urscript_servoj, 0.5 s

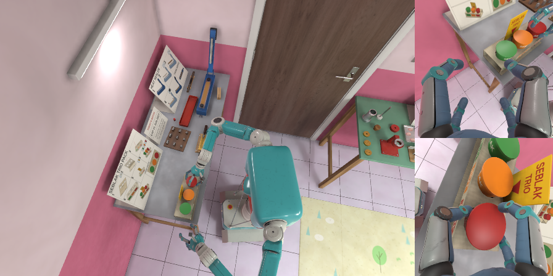R joints 52 45 -43 121 57 -73 108, 467 -85 70, 39 50 -77, 82 -57 5, 60, tips 0 -34 122, 39 0 123, 0 40 125, -98 0 106. L joints 82 91 -79 123 -78 32 -49, 480 241 158, 46 -58 -67, -25 -81 52, 90, tips 0 52 123, 51 0 123, 0 -52 123, -52 0 123. Torso joints 350. Base. Camera 398 407 1625, -2 -46 -89, -100 3 1
servoj([0.9132, 0.7810, -0.7501, 2.1169, 0.9997, -1.2751, 1.8774]) # right
rq_move(134) # right
set_thumb([0.000, -0.034, 0.122]) # right
set_index([0.039, 0.000, 0.123]) # right
set_middle([0.000, 0.040, 0.125]) # right
set_ring([-0.098, 0.000, 0.106]) # right
servoj([1.4386, 1.5915, -1.3702, 2.1482, -1.3607, 0.5524, -0.8574]) # left
rq_move(73) # left
set_thumb([0.000, 0.052, 0.123]) # left
set_index([0.051, 0.000, 0.123]) # left
set_middle([0.000, -0.052, 0.123]) # left
set_ring([-0.052, 0.000, 0.123]) # left
set_torso([0.350])
set_base([0.000, 0.000, 0.0000])

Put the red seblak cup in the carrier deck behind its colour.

servoj([0.9110, 0.7822, -0.7498, 2.1160, 0.9995, -1.2734, 1.8753]) # right
rq_move(93) # right
set_thumb([0.000, -0.047, 0.123]) # right
set_middle([0.000, 0.048, 0.125]) # right
set_ring([-0.099, 0.000, 0.106]) # right
rq_move(72) # left
set_index([0.052, 0.000, 0.123]) # left
set_ring([-0.052, 0.000, 0.124]) # left
set_base([0.000, 0.000, -0.0001])
